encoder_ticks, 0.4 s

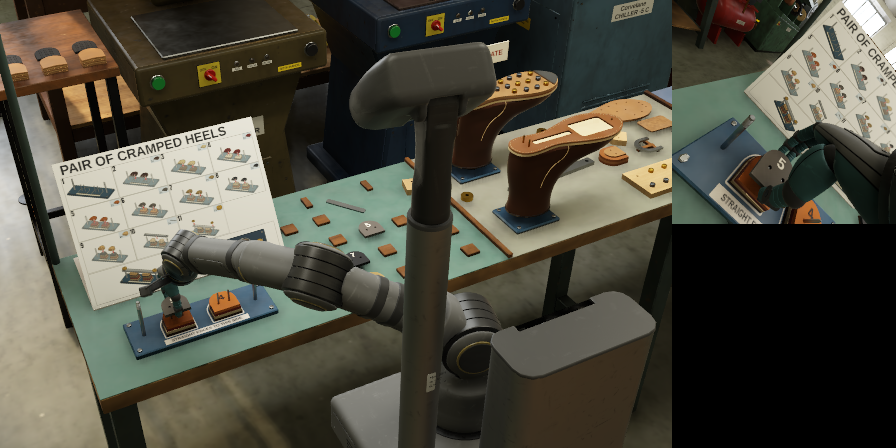R joints -74 55 -49 76 21 34 35, 519 355 69, 0 0 -100, 100 1 0, 45, tips 13 9 104, 17 67 105, 3 67 105. Torso joints 523. Base. Camera -726 586 1133, 74 -34 -59, -43 -90 -2
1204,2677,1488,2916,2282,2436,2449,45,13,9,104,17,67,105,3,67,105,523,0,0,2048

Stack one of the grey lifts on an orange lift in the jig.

1211,2701,1502,2921,2288,2409,2456,48,13,7,104,18,68,105,3,67,105,523,0,0,2048
